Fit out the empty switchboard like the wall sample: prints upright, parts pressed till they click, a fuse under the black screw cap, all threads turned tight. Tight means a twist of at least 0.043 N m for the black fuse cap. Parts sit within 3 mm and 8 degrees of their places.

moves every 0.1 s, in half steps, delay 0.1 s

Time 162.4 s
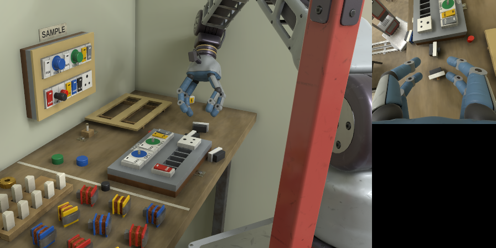C523 R515603515493580440415526545052t518466647i518534647m482534647r482466647e540508472

R489502509512584445500
R493504509514586447500
R497502508515588451500
R499504510515590453500
R501502512515592457500
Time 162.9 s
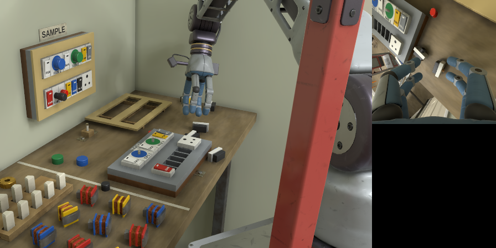C523 R513605517496590456487544589052t518466647i518534647m482534647r482466647e538500468

R501502512517594461500
R507498510518594465500
R509498509518596469500
R511496507518596473500
R512496505518598475500
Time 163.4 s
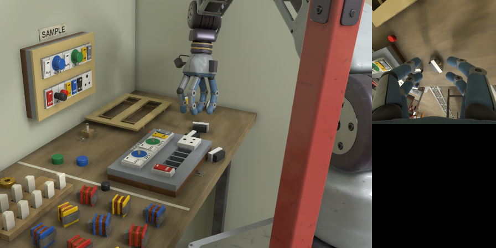C523 R514605521498596473570521568052t518466647i518534647m482534647r482466647e539492463

R514496501517598481500
R514498501517592485500
R512500499513570489500
R506504498508544493500
R502502500504522498500
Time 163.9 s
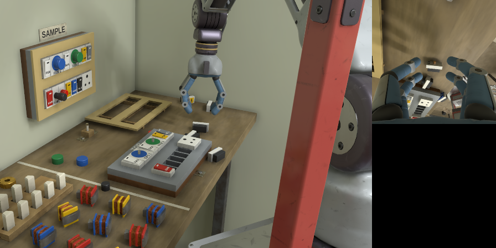C523 R517605522499599489600501498052t518466647i518534647m482534647r482466647e540484458

hold
hold
hold
R502520498
R504538498
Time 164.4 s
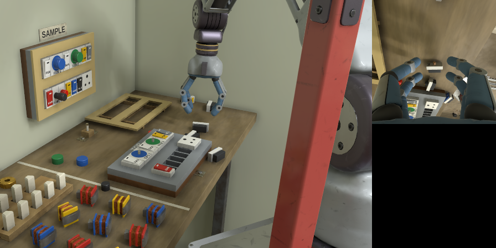C523 R517605522499600491599500488052t518466647i518534647m482534647r482466647e540484457

R502546500
R500538500t500502500i500498500m500498500r500502500
R500530500t500505500i500495500m500495500r500505500
R500518500t500505500
Rt500504499i500494499m500494499r500507499
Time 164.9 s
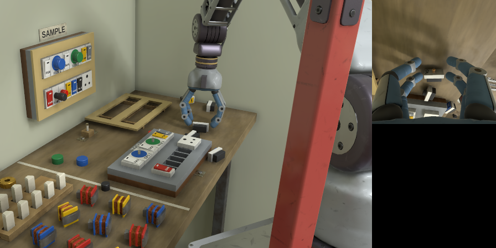C523 R518614522499600491599500488048t518468647i518533647m482532647r482468647e539489460

R500502500t500515496i500478494m500478494r500522493
Rt500501500i500499500m500499500r500501500
Rt500497501
R500498500
R500484500t500497501
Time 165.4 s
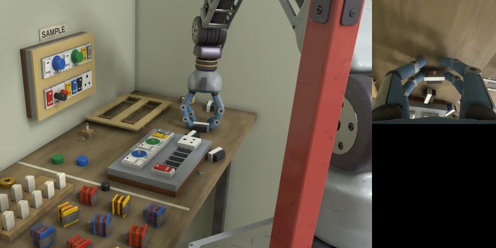C523 R518615522499600491599500488033t518475646i518524646m482529647r482471647e539489461

R500466500500498502500
R500454498496490506500m500498500
R502456494491478515500
R505472488484460529500r500502499
R511492481481446543500
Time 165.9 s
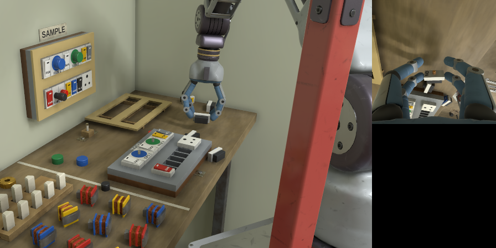C523 R518607521495599488600505496040t518472647i518528646m482530647r482470647e541485459

R512502477488440555500m500498500
R512502473498442562500m500497500r500502500
R514498471511446565500
R516498471521452567500
R518496469533458566500m500497499r500503500
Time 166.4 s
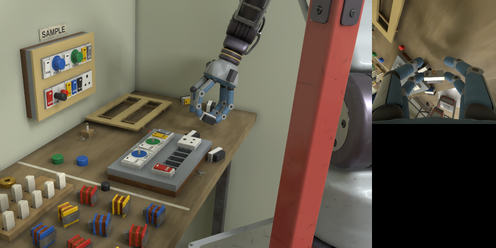C523 R519606514460587471577549541040t518472647i518528646m482529647r482470647e554488463

R520496467545464563500
R522494464554470556500
R522494464560478548500r500504499
R519496463567484539500
R519498463571490533500
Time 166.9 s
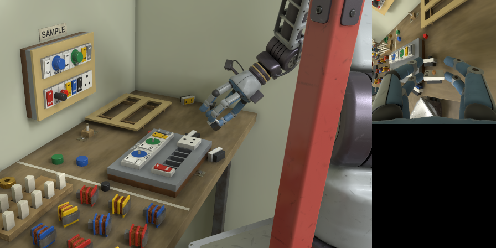C523 R523604506426565484530553579040t518472647i518528646m482529647r482471647e568485462

R517500463572494523500
R516506465569498513500
R510512473553500506500m500496499
R505518486528500502500
R502514494510500501500r500504499
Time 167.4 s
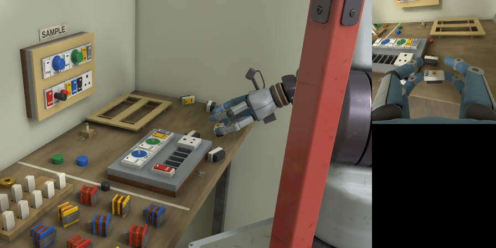C523 R527604498415550515520505598040t518472647i518528646m482529647r482471647e577483460

hold
hold
Rm500496499
hold
R498508502
R498518502
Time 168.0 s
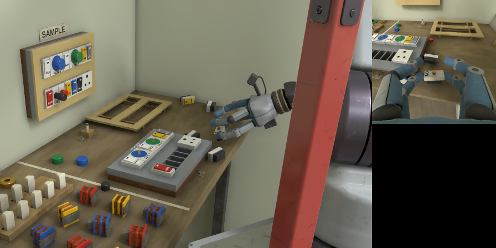C523 R528606498414548517520500598040t518472647i518528646m482529646r482471647e577485461

R500522502
R504516500t500499500i500501500
R508510499t500496499i500505500m500500499r500500499
R512506497t500494500i500506501m500503500r500497500
Ri500505500m500504500r500496500
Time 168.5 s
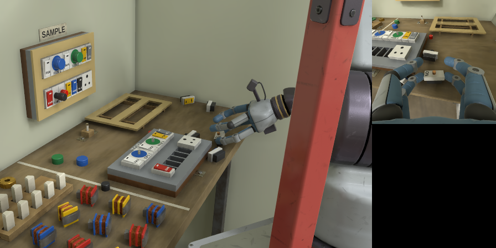C523 R528610498414548517520500598043t518470647i518529646m482529646r482471646e578488463

Rm500504500r500496500
Rm500503500
Rr500498500
R496498500497500482500
R488496503491500459500
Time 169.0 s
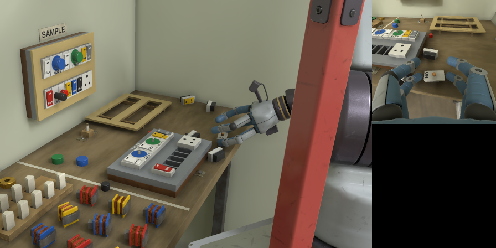C523 R529610498414548517520500598052t518466647i518534646m482534646r482466646e579488463

R482494503488500445500
R482498503486500441500t500501500r500501500
R486500503488500441500t500505500i500496500m500496500r500504500
R488500505488500443500i500495500r500505500
R490500505491500457500t500505499m500496500
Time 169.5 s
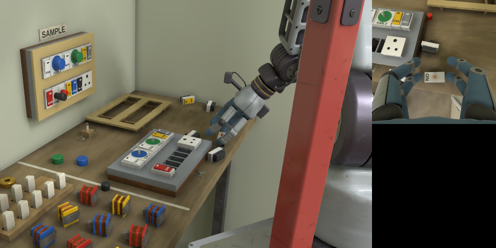C523 R526611498444582511520501598050t518467647i518534646m482533646r482467646e563474452

R494500504496502476500t500506500i500495500m500496500r500505500
Ri500495500m500496500r500505500
Ri500495500m500501500r500499500
R500494500t500506498i500490497m500488497r500512497
R500480500t500516494i500476491m500473491r500527491
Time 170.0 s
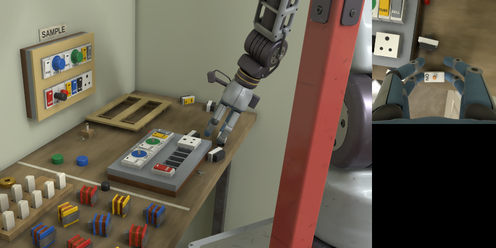C523 R526611498462592508520500598035t518475647i518526646m482530647r482471647e556471448

R496460494500494500500t500523490i500468485m500462485r500537484
R487444481500482500500t500494502i500508503m500496500r500503500
R469440456500462498500m500496501r500503501
R449452425502434498500m500495501r500504501
R433468405502414498500m500493500r500506500
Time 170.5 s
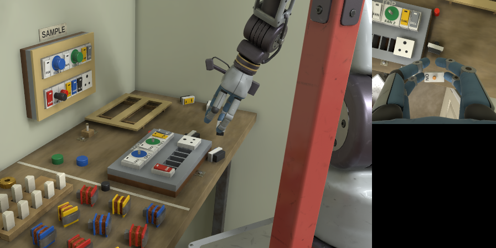C523 R523601494462592503507500600019t518481645i518516644m482529647r482471647e555464440

R428482395500406498500m500492499r500507499
R428490393500404498500r500508498
R430496391498404498500m500491498r500509498
R435504398496410500500r500510498
R442516412496420500500m500490497r500510497
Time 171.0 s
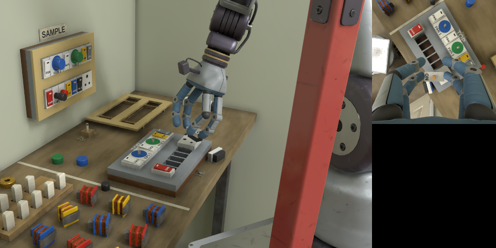C523 R506596466473593476432499573032t518476646i518524646m482528648r482471648e544460431

R457522435496440500500m500489497r500511497
R475520464498466500500
R491514489m500488497r500512497
R498508498r500513496
Rm500487496
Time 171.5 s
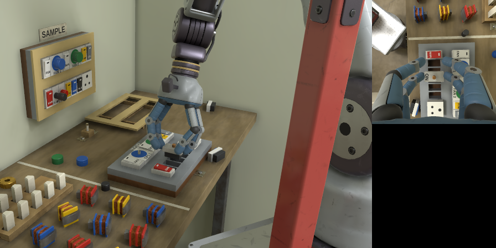C523 R498600452486593465407500537032t518476646i518524646m482528648r482472647e533463430

Rm500486496r500514496
Rr500514496
R500504500500498500500m500485495r500515496
R500514496m500484495r500516496
R498518494500496498500
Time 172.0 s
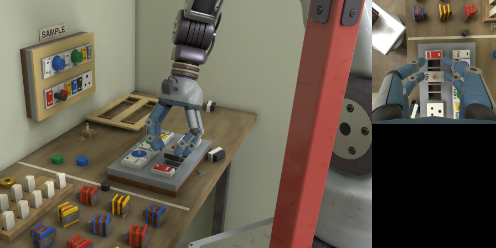C523 R498601452486593465407500536032t518476646i518524646m482528647r482472647e533463430

R500516494m500483495r500517495
R500510498r500518495
R500508500m500482495
R500506500m500481495r500519495
R500508500
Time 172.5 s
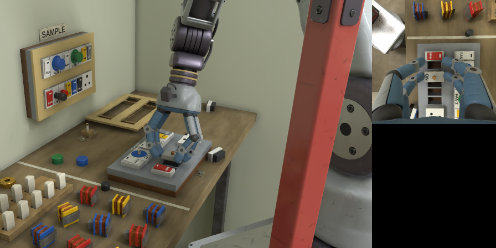C523 R497604451488593464406501535032t518476646i518524646m482528647r482472647e531465432

R500508500m500480495r500520495
Rm500479494
Rr500521494
Rm500478494
Rr500522494
R502506500m500477493
R500508500m500476493
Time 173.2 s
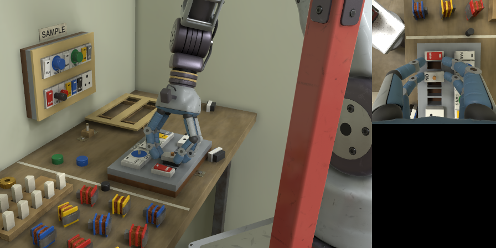C523 R497605451488593465406501535032t518476646i518524646m482528647r482473647e531465432

R500512500r500523493
R500512498m500475493
R500510498r500524493
R500510498m500474492r500524493
R500506500r500525493
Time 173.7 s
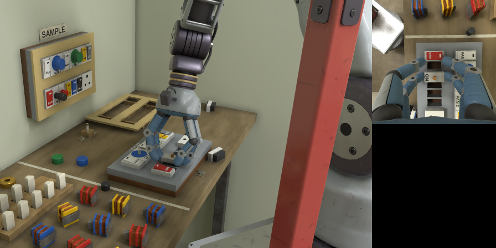C523 R497606451488593465406501535032t518476646i518524646m482528647r482473647e530466433

R502502500m500473492
R502500500t500496500i500504500m500477493r500522493
Rt500492500i500508500m500480494r500518494
Rt500489500i500511500m500485495r500513495
Rt500489500i500512500m500490496r500508496
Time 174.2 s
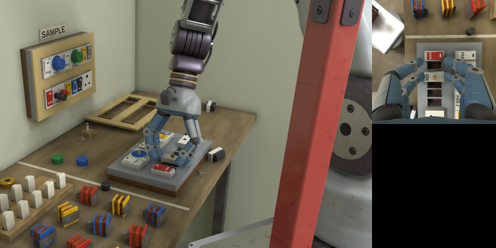C523 R497606451488593465406501535043t518470646i518529646m482528647r482473647e530466433

Rt500491500i500510500m500494497r500503497
Rt500494500m500496497r500501498
Rm500498498r500498499
Rm500500499r500496500
Rm500502500r500495501
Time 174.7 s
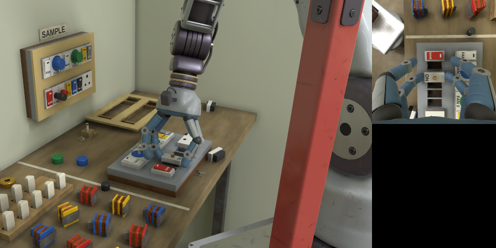C523 R497606451487593464406501535065t518459646i518540646m482530645r482471645e530466433

Rm500504501r500491502
Rm500505501r500491501
Rm500508502r500493501
Rm500507501
hold
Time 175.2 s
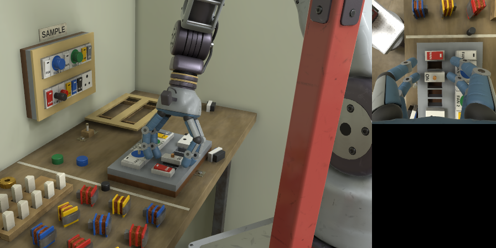C523 R498606451488593464406501535065t518459646i518541646m482537646r482460646e530466433

Rm500503500
hold
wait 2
R498490500502502500500t500503500i500497500m500497500r500503500
R498480500506502500500t500507500i500493500m500493500r500507500
R500476500508502497500t500510500i500490500m500490500r500510500
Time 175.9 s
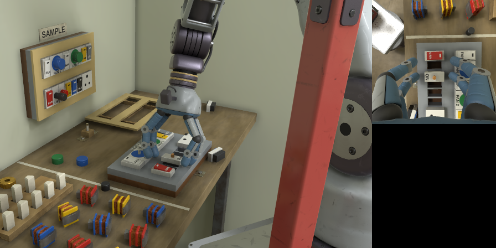C523 R497605451487593465407501536063t518461646i518539646m482540647r482460647e531466432

R500480500508502497500t500511500i500489500m500489500r500511500
R500486500t500511500i500488500m500488500r500511500
R500494500t500511500i500488500m500488500r500512500
Rt500511500i500488500m500488500r500512500
Rt500505499i500493498m500493498r500508498
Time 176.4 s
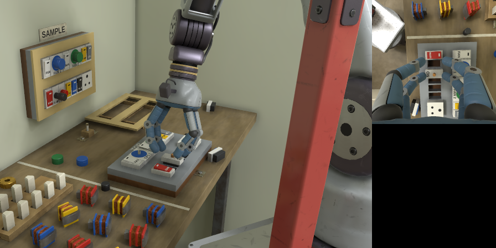C523 R497601451488594470407500537028t518478647i518523646m482523647r482477647e533462428

Rt500518493i500475490m500475490r500526489
Rt500502500i500499500m500499500r500502500
Rt500506499i500492498m500492498r500509498
Rt500493504i500510505m500509505r500490505
Rm500506503
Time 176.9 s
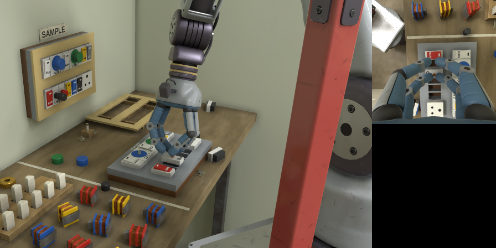C523 R497601451488594470407500537004t518489645i518509643m482509644r482492644e533462428

hold
Rt500498500
R500502500r500499500
R500508500
R500516500
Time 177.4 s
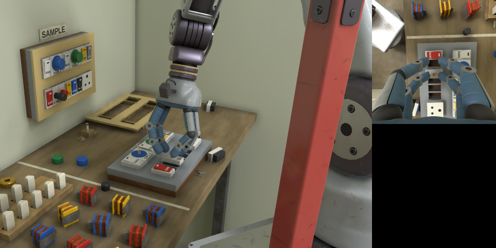C523 R497601451488594470407500537017t518483646i518516647m482516647r482484647e532462428

R500524498
R498526496
R498532494
R498536494
R500534494m500502502
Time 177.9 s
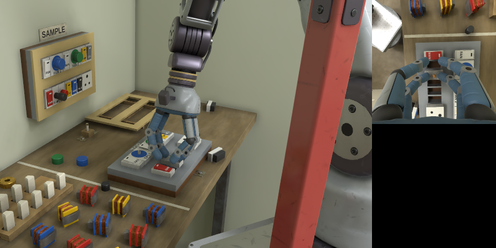C523 R497605450488595471407500537017t518483646i518516647m482515645r482483645e531464430

Rr500500503
R500532496
Rm500502504r500500504
R500530496
R500522498r500500505
R500510500m500503504
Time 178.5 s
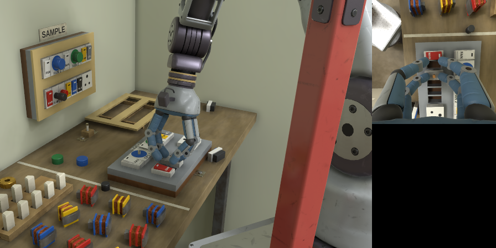C523 R497605450489595472407500537017t518483646i518516647m482516645r482484644e530464429

R502492502496498502500m500503504
R508476505498492502500t500498500i500502500m500505503r500495503
R525472514502472502500t500494500i500506500m500507501r500492501
R546482525508450503500t500491500i500509500m500507498r500491498
R563498536512430503500t500490500i500511500m500509498r500490498
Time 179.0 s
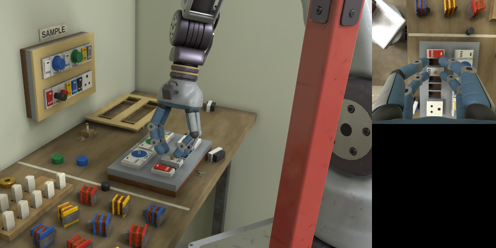C523 R500601452490595471404499529021t518481646i518518647m482521649r482481649e533462427

R575506541514418501500r500493498
R579512544514412501500m500504499
R580512546512412499500
R578512549510412497500
R570512547508418497500
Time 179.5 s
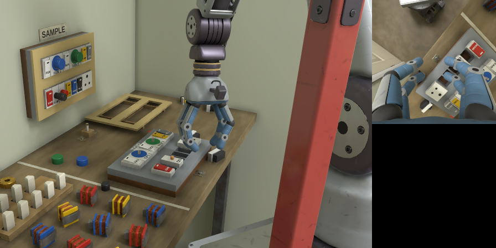C523 R518602463505598480409497459042t518471646i518529647m482529647r482471647e538461430

R553512534504438496500
R532510522502462496500
R513506511502482498500
R504502504
hold
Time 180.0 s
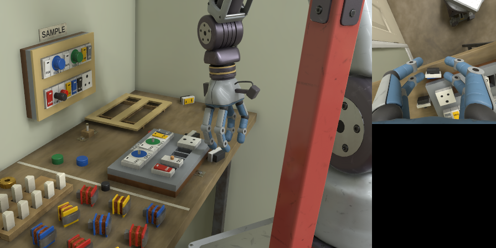C523 R530605471514598488437500422042t518471646i518529647m482529647r482471647e541463433

hold
R500518502500502500500i500499500m500499500r500501500
R502536502t500501500
R502544502500502500500
R500536500i500498500m500499500r500502500
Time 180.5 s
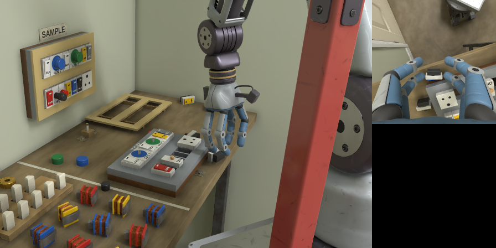C523 R530608471515598488437500422041t518471646i518529647m482528647r482471647e540465436

R500528500t500504500i500495500m500495500r500505500
R500518500t500505500i500495500r500505500
Rt500505500i500495500m500495500r500504500
R500502500t500503499i500494498m500494498r500506498
Rt500512496i500481493m500480493r500520493
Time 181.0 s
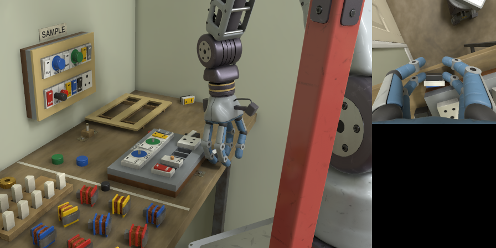C523 R531615471514598488437500423031t518476646i518524647m482525647r482475647e538468440

R500498500t500520492i500470486m500468486r500532486
R500480500i500476489
R500462500t500490504i500516506m500499501r500501501
R500452500
R500456500i500518507
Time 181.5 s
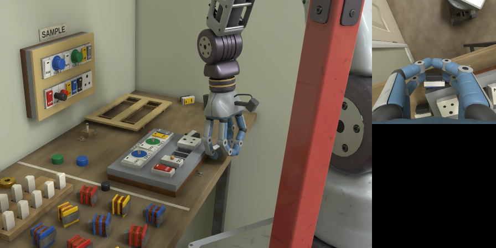C523 R531611471514598488437500423000t518489642i518504640m482523646r482477646e539466438

R500472500m500497500r500503500
Rm500496499r500504499
R500500502
Rm500495499r500505499
R500500500m500495499
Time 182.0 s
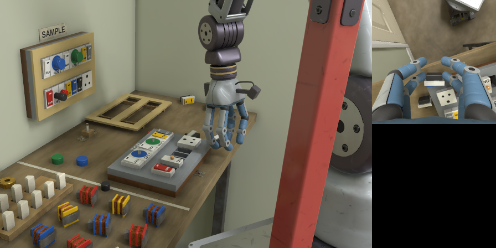C523 R531605471514598488437500423027t518478646i518522647m482525647r482476647e541463433

hold
R503496514500496500500m500494498r500506498
R509488537500488500500
R519486569502478500500m500493498
R527490598504468502500r500507498
R530508610504464500500m500493498
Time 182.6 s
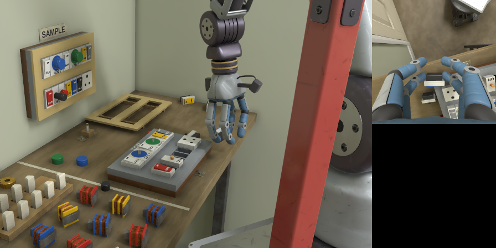C523 R532603479515598490443500418027t518478646i518522647m482524647r482476647e542464435

R528526606504464500500m500492498
R520544581504472498500r500508498
R511552545502484498500
R503548518502494500500m500491498
R500532506t500499500i500501500m500492498
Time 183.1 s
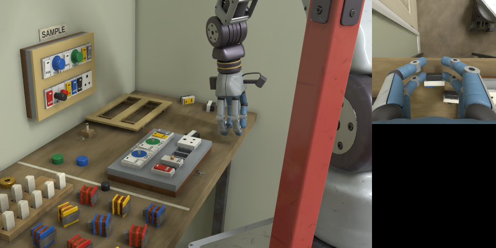C523 R538610502517598496466502406027t518478646i518522647m482524647r482476647e544474449

R500516500t500495500i500505500m500495498r500504498
Rt500492500i500508500m500500498r500500498
Rt500490500i500510500m500505498r500496498
Rt500491500i500509500m500509499r500493499
Rm500509500r500492500
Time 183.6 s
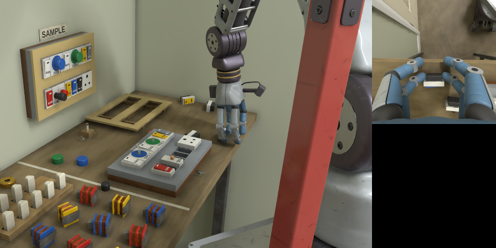C523 R538615502517599497467502406042t518470646i518529647m482525645r482474646e543476451

Rm500507501r500493501
hold
Rm500502501r500498501
hold
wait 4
R500494500
